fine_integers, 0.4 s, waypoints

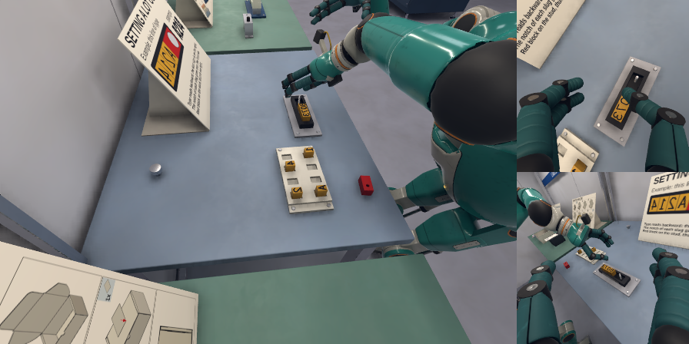R 454 -217 230, 41 88 -23, 85 -46 -23, 126, tips 0 -75 146, 12 74 147, -12 74 147. L 539 -28 115, 55 -36 -75, -72 -66 -22, 52, tips 0 35 145, 12 -34 146, -12 -34 146. Base. Camera 545 587 495, 10 -63 -77, -99 -16 0
45411,-21747,22999,-17991,-8558,-12143,12610,0,-7490,14558,1152,7364,14674,-1151,7364,14674,53854,-2787,11489,25755,-12644,10663,5150,0,3483,14536,1151,-3393,14640,-1152,-3360,14642,0,0,0

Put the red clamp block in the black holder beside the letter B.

45414,-21738,23003,-17998,-8561,-12144,12610,0,-7487,14559,1151,7360,14675,-1152,7360,14675,50246,1678,10614,29296,-6867,10496,5188,0,3493,14537,1152,-3403,14634,-1152,-3372,14639,-30,14,0
